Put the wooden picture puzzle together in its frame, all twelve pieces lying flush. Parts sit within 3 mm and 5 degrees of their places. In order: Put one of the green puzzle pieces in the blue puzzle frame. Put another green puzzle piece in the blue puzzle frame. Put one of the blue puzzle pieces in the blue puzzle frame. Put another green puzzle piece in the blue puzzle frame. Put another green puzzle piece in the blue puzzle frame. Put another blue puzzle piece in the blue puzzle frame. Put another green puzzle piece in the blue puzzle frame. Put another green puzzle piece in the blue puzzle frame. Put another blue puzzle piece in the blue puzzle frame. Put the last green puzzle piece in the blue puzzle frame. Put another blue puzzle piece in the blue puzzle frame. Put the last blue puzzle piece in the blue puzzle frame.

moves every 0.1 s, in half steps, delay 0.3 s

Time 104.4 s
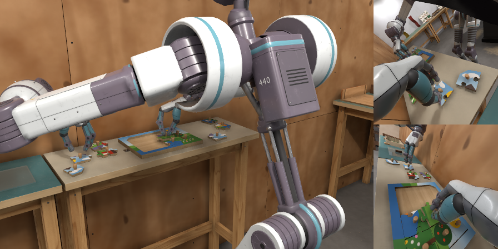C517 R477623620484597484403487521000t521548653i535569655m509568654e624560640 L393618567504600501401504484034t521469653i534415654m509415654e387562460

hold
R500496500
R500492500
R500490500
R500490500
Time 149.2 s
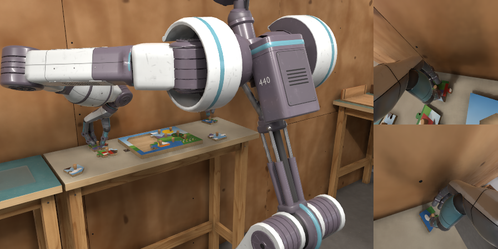C517 R529619689501600503528497596033t521531653i534584654m509585654e625518644 L403625601497600501598503480016t522461653i534425655m509425655e385533497

Lt499496500i500506500m500506500
Lt500499499i500502499m500501499
L500496500t501495498i499502498m499502498
L500474500i499501499e500482500
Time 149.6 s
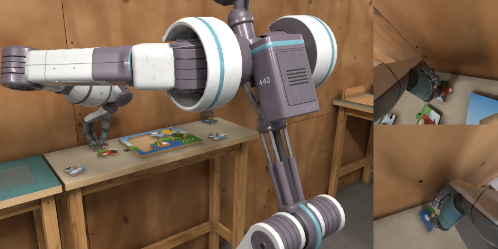C517 R529619689501600503528497596033t521531653i534584654m509585654e625518644 L403625601497600501598503480005t522456653i534431655m509431655e385533497

L502448501t501494499i499502500e499468497
L509434501500512500500t500496499m500502499
L519440501500530500500t500497499
L531462504500550500500
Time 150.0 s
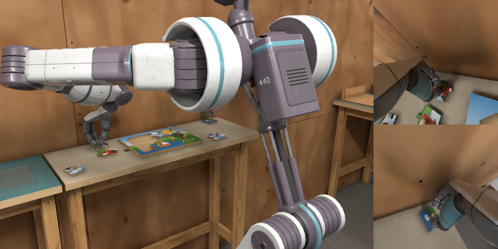C517 R529619689501600503528497596033t521531653i534584654m509585654e625518644 L403624600497600501598503480003t522455653i534433654m509433654e385531496

L540488505500566500500e492484451
L544500506500574500500t500496499e493488449
L546500507501576498500e494492448
L546500507501576498500t500495499i500503498m500502499e497496454
